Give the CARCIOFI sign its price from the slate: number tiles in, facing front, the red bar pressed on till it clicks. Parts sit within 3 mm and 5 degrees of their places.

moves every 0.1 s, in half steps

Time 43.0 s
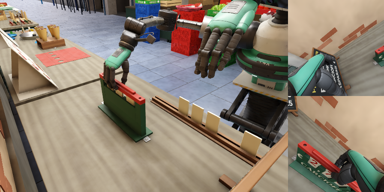C530 R475582411500600500426500432016t514533624i517564625m504564625r487562621l472561610e528541506 L541541355500600500574500567096t515512623i521394624m504394625r487393622l472396602e634527348

Rt500499500i499501500m500501500r500501500l500501500
R500492500t500499500i499502500m500502500r500502500l500502500
R502476501t500500499i499502500m500503500r500503500l500503500
R502456501t500499499i499503500m500503500r500503500l500504500
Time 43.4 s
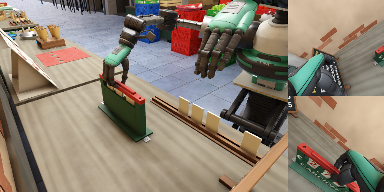C530 R475578411500600499426499433021t514530624i516566625m504566625r487565622l472563610e528541505 L541541355500600500574500567096t515512623i521394624m504394625r487393622l472396602e634527348

R502442501t501490499i501508500m500508500r500508500l500512500
R508436501t501486500i501514500m500513500r500512500l499516500e505476493
R529436507t501483500i503517500m501514500r500516500l500516500e508474507
R548440514t500483500i502518500m501515500r500518500l501517499
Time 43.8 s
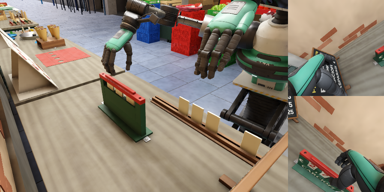C530 R479565412500600499426499433052t515515624i518582625m504580625r487580622l471581610e529536505 L541541355500600500574500567096t515512623i521394624m504394625r487393622l472396602e634527348

R560448517t500487500i503513500m500513500l501512499
R558456516i503506500m500507500
R548468514i502500500
R535478509i501498500l500501500
